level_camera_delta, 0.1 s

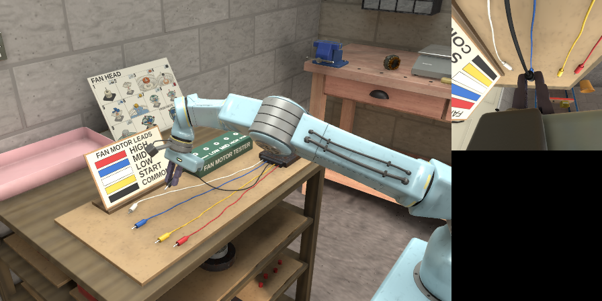R -153 577 981, -30 94 -17, 82 16 -56, 12. Base. Camera 1484, 0 45 89, 100 0 0

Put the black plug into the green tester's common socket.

R510488522516492495488 B500500500
